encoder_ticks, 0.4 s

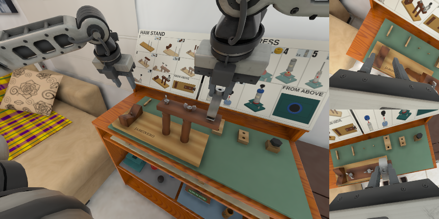R joints 120 9 -89 98 -85 93 91, 415 32 268, 42 -3 -91, -5 -100 1, 21. L joints 120 77 -101 118 -96 89 54, 432 356 210, 39 11 -91, 24 -97 -1, 50. Torso joints 340. Base. Camera 117 38 425, 70 34 -62, 44 -90 0
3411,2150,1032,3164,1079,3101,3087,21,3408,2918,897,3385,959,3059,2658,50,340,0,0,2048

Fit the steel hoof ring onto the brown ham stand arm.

3402,2151,1023,3176,1068,3092,3099,0,3408,2919,897,3385,959,3059,2658,50,340,0,0,2048
